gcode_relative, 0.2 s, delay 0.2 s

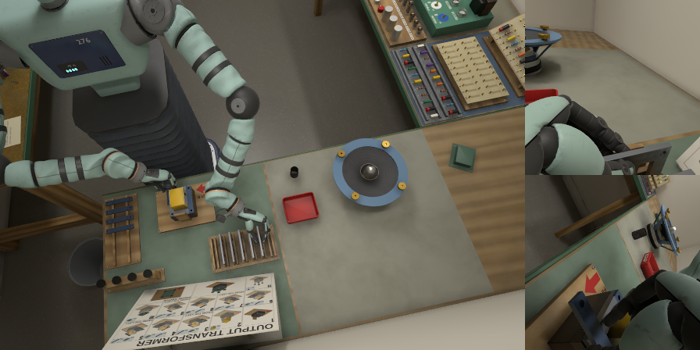R 341 89 83, 32 3 -95, -1 100 3, 13, tips 13 21 104, 13 57 105, 6 37 56. L 568 359 63, 79 0 -62, 0 -100 0, 2, tips 13 -30 104, 18 -45 105, 3 -46 105. Base. Camera 776 393 1097, -38 1 -93, 20 98 -7

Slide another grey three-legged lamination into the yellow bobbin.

T1 G91 G1 X-22.1 Y-4.9 Z-0.5 A0.3 B-0.2 C0.0 S13.4
T1 M100 (index) -0.1 -3.2 0.0
T1 M100 (middle) -1.0 0.2 2.5
T2 G91 G1 X0.2 Y-0.3 Z7.5 A0.0 B0.0 C0.0 S0.0
T2 M100 (middle) 0.8 1.4 0.4
